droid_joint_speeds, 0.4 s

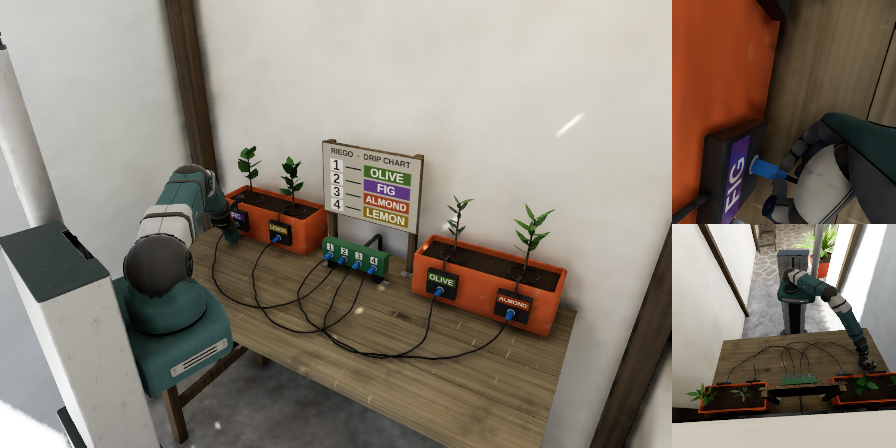R joints -52 80 50 13 158, 559 630 54, 40 86 -30, 9 -37 -93, 4, tips 18 31 107, 19 57 109, 6 43 74. Torso joints 739. Base. Camera -191 -731 847, 61 64 -46, 72 -70 -1

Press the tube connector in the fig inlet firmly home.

[0.00, 0.00, 0.00, 0.00, 0.00, 1.00, 0.002, 0.020, -0.008, 0.003, -0.014, -0.010, 0.000, 0.000, -0.012, 0.000, 0.000, 0.000, 0.000]
